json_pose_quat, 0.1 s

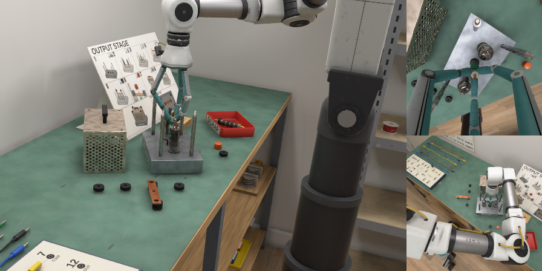R 453 -270 125, 0 0 -100, -85 -52 0, 10, tips 0 -10 197, 11 6 198, -10 6 198. Base. Camera 8 906 560, 27 -89 -36, -94 -32 9
{"arm": {"position": [0.453, -0.270, 0.125], "rotation": [0.002, 0.872, -0.489, -0.001], "gripper": 0.010, "thumb": [0.000, -0.010, 0.197], "index": [0.011, 0.006, 0.198], "middle": [-0.010, 0.006, 0.198]}, "base": [0.000, 0.000, 0.000]}

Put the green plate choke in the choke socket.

{"arm": {"position": [0.453, -0.270, 0.111], "rotation": [0.001, 0.872, -0.489, 0.000], "gripper": 0.020, "thumb": [0.000, 0.007, 0.191], "index": [-0.019, -0.008, 0.183], "middle": [0.020, -0.009, 0.183]}}
